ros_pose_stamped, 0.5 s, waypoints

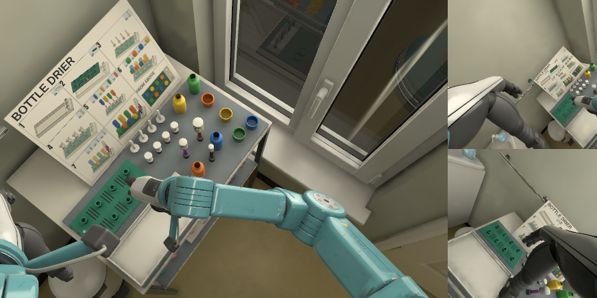R 552 -128 192, 0 0 -100, 96 27 0, 96, tips 15 -12 123, 21 106 124, 4 106 125. L 511 14 583, 0 0 -100, -100 0 0, 96, tips 15 12 123, 21 -106 124, 4 -106 125. Base. Camera 309 -90 1035, 24 -26 -93, -72 -69 1
right_pose: {position: {x: 0.5518, y: -0.1281, z: 0.1917}, orientation: {x: 0.603, y: 0.798, z: 0.000, w: 0.001}}
right_gripper: {position: 0.0960}
right_thumb: {thumb_x: 0.0150, thumb_y: -0.0121, thumb_z: 0.1231}
right_index: {index_x: 0.0212, index_y: 0.1057, index_z: 0.1242}
right_middle: {middle_x: 0.0041, middle_y: 0.1063, middle_z: 0.1253}
left_pose: {position: {x: 0.5112, y: 0.0143, z: 0.5829}, orientation: {x: -0.707, y: 0.707, z: -0.002, w: 0.002}}
left_gripper: {position: 0.0960}
left_thumb: {thumb_x: 0.0152, thumb_y: 0.0120, thumb_z: 0.1231}
left_index: {index_x: 0.0212, index_y: -0.1057, index_z: 0.1242}
left_middle: {middle_x: 0.0041, middle_y: -0.1062, middle_z: 0.1253}
base: {forward: 0.0000, left: 0.0000, turn_left: 0.000}

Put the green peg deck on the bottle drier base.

right_pose: {position: {x: 0.5534, y: -0.1301, z: 0.1902}, orientation: {x: 0.603, y: 0.798, z: 0.000, w: -0.001}}
right_thumb: {thumb_x: 0.0150, thumb_y: -0.0120, thumb_z: 0.1231}
right_index: {index_x: 0.0212, index_y: 0.1056, index_z: 0.1243}
left_pose: {position: {x: 0.5137, y: 0.0115, z: 0.5817}, orientation: {x: -0.707, y: 0.707, z: 0.000, w: 0.002}}
base: {forward: 0.0672, left: -0.0975, turn_left: 0.148}
